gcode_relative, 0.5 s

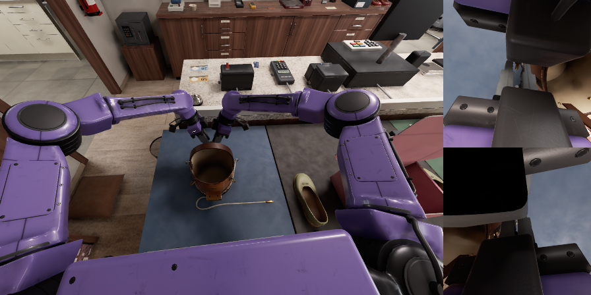R 538 -25 962, -13 35 -93, 99 -2 -14, 8. L 541 19 974, -14 -34 -93, -99 3 14, 15. Base. Head -6 56. Camera 122 -8 1530, 56 -6 -83, -10 -99 0

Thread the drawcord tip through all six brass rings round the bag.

T1 G91 G1 X-7.9 Y19.2 Z0.6 A0.4 B5.3 C18.6 S0.0
T2 G91 G1 X-24.6 Y49.2 Z6.7 A-5.9 B8.5 C20.3 S15.2
